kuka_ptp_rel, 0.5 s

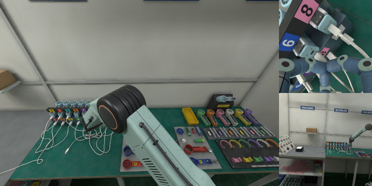R joints -24 42 91 -78 39 -70, 631 130 101, 59 -37 -72, -69 24 -69, 0, tips 0 -6 131, 8 4 132, -8 4 132. Torso joints 266. Base. Camera 50 169 731, 71 -38 -59, -47 -88 0

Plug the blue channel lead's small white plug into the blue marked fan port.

PTP_REL {A1 0.10, A2 0.80, A3 -1.28, A4 0.33, A5 -0.34, A6 0.43}
GRIP(0.0)
